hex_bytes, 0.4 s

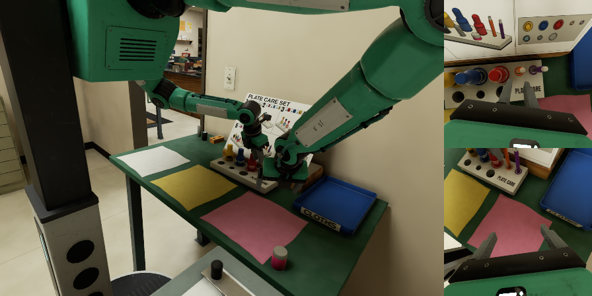R 184 367 616, 4 85 52, 100 0 -7, 97. L 170 397 880, 30 94 19, 52 1 -85, 25. Base. Camera 507, 2 38 93, 100 -6 0

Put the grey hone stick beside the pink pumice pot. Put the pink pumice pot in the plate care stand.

7338107B57A67978DC1E47316E66DB800800800B12800800800
